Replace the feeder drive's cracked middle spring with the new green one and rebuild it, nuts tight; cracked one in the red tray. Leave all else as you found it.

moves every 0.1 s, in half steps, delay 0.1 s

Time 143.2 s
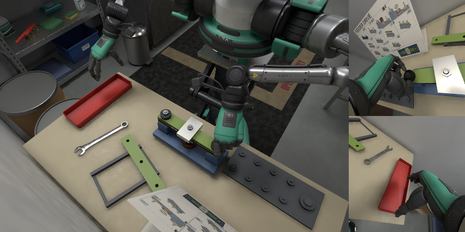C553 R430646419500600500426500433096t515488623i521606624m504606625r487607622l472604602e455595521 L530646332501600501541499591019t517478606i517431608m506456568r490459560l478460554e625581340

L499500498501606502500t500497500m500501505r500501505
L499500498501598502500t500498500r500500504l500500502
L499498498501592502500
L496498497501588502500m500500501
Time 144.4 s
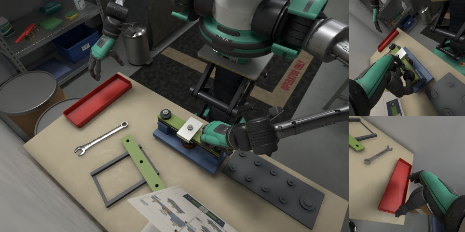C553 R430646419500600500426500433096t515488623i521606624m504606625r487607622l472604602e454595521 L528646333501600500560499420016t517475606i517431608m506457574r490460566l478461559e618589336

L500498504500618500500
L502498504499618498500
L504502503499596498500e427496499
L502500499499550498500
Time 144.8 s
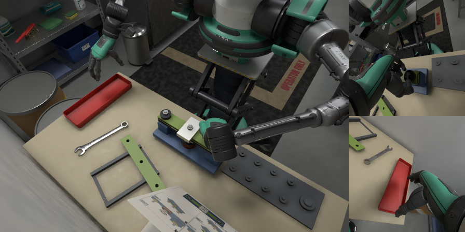C553 R430646419500600500426500433096t515488623i521606624m504606625r487607622l472604602e454595521 L528646334499600500480500402016t517475606i517431608m506457574r490460566l478461559e598590333

L501498497497516499500
hold
hold
L500500500499498498500t501495500i501505500
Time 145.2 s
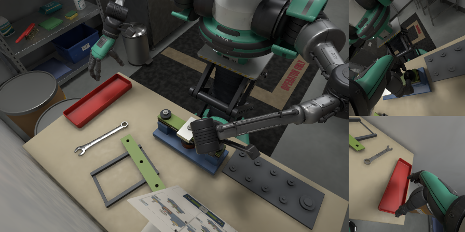C553 R430646419500600500426500433096t515488623i521606624m504606625r487607622l472604602e454595521 L528646334500600500458500409016t517475606i517431608m506457574r490460566l478461559e593588333

L500500500500496500500
L502500499500496500500t500496500i500505500
Lt500498500i501505500
L500500500500498500500i501505500
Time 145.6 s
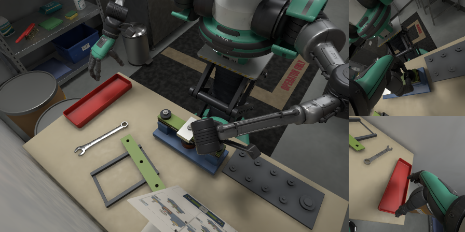C553 R430646419500600500426500433096t515488623i521606624m504606625r487607622l472604602e454595521 L528646334500600500460500408009t518470606i518436608m506457574r490460566l478461559e593589333

L500500500500496500500t500498500i501505500
Lt500497500i500500499
L500500500500490500500t500496500
L499500498500452500500t500498499i500504498m500500499
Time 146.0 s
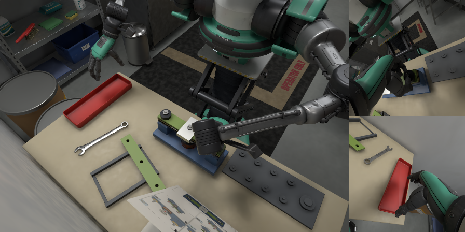C553 R430646419500600500426500433096t515488623i521606624m504606625r487607622l472604602e454595521 L528646334500600500462500408006t517469607i518439609m506457574r490460566l478461559e594589333

L501500497500410500500t501494496i501510496m500500497r500500498l501500498e569502501
L503500496500388500500t501489493i502515493r500500497
L503500496500384500500t502488493i503515492m500500497l501499497e602498514
L503498496500384500500t502487494i503515492m500500497r500500497
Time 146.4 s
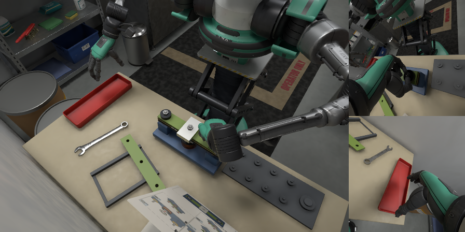C553 R430646419500600500426500433096t515488623i521606624m504606625r487607622l472604602e454595521 L528646333501600500524499403004t517467605i518441608m506457572r490460564l479461557e610589334

L503498496498384501500m500500497r500500497l501500498
L504498498499384503500m500500497l500500498e596498534
L504498498499388503500m500500497r500500497l500500498
L504498500499398503500
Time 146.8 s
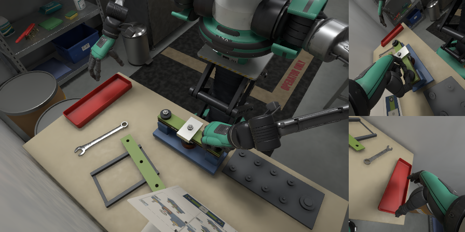C553 R430646419500600500426500433096t515488623i521606624m504606625r487607622l472604602e454595521 L528646332501600500588499453003t518467606i520441608m506457568r490460561l479460555e629589340

L503498501499406503500m500500497r500499497l500499498
L503498501500410500500
L503498501500410500500
L503498501497410499500m500499498r500499498l500499498
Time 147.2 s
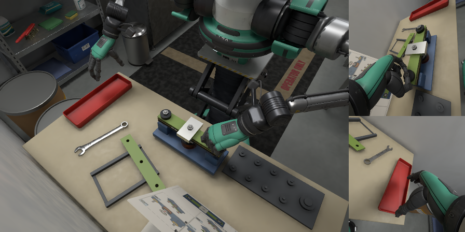C553 R430646419500600500426500433096t515488623i521606624m504606625r487607622l472604602e454595521 L529646332501600501598499518003t518467606i520441608m506456565r490459558l479459553e636589344

L501498502497406499500
L501498502498402501500e455478479
L501498502498398501500t502487493m500499499r499499499
L501498502497390499500
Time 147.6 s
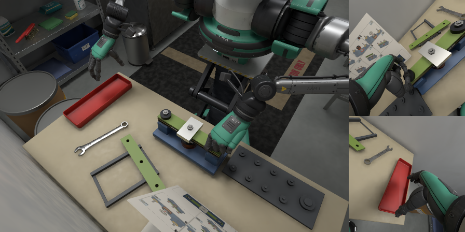C553 R430646419500600500426500433096t515488623i521606624m504606625r487607622l472604602e454595521 L530646332500600502565499576004t518467606i520441608m506455563r490458556l478458551e628586340

L499498503496384497500e382462465
L499498503496384497500
L498498501496384497500e376482481
L498498501499384498500e385470499
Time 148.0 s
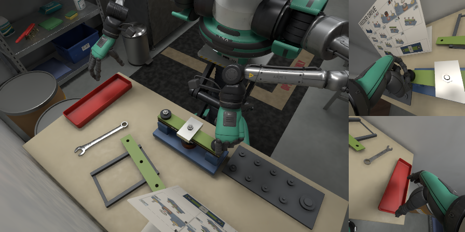C553 R430646419500600500426500433096t515488623i521606624m504606625r487607622l472604602e454595521 L530646333499600501499499600004t518467606i520441608m506455563r490458556l478458551e611581336

L498498501499404498500e411456509
L500498500498446496500
hold
L499498498
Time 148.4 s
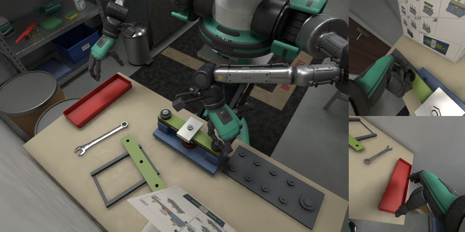C553 R430646419500600500426500433096t515488623i521606624m504606625r487607622l472604602e454595521 L530646334499600500438499579004t518467606i520441608m506455563r490458556l478458551e593575336

hold
L499498498500502500500t501493497i500508496
L499498498500504500500t500499500i500501500
L499498498500506500500t500501500i500499500
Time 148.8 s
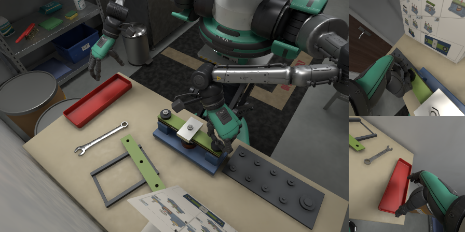C553 R430646419500600500426500433096t515488623i521606624m504606625r487607622l472604602e454595521 L530646334499600500439499579004t518467606i519441609m506455563r490458556l478458551e594575336

L499498498500506500500t500502500i501499500
L501500497500526500500t500503500i500498499
L501500497500566500500t500503500i500498499e550490503
L503500496500600500500t500508499i499492499m500501504r500502502l500501501
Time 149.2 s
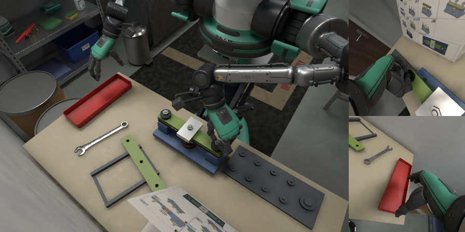C553 R430646419500600500426500433096t515488623i521606624m504606625r487607622l472604602e455595521 L529646333499600500451499587008t517470607i520438608m506455563r490458556l478458551e598574336

L503498496500614500500t499506499i498493499m500501506r500502506l501502505
L502500499500616500500t500503500i498495500r500501505l500501504e620524516
L499500498500618500500t500499500m500500506r500500504l501502504
L497500499501614502500m500500505r500500502l501501504
